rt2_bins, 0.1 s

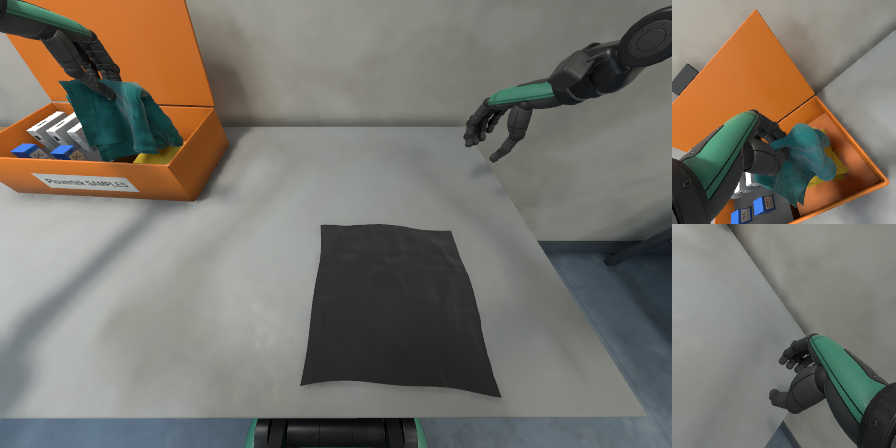R 584 -293 102, -2 -1 -100, 90 43 -2, 42, tips 15 18 124, 21 75 125, 4 75 125, -13 75 121, -28 78 109. L 622 404 185, 0 0 -100, -100 7 0, 0, tips 15 -48 120, 20 -60 125, 3 -56 125, -13 -53 122, -28 -55 110. Base. Head 0 38. Camera 198 0 368, 60 0 -80, 0 -100 0

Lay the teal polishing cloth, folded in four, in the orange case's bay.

0 128 128 128 128 128 128 143 128 128 128 128 128 128 128 128 128 128 128 128 128 128 128 127 128 123 128 128 128 255 128 128 128 128 128 128 128 128 128 128 128 128 128 128 128 128 128 128 128 128
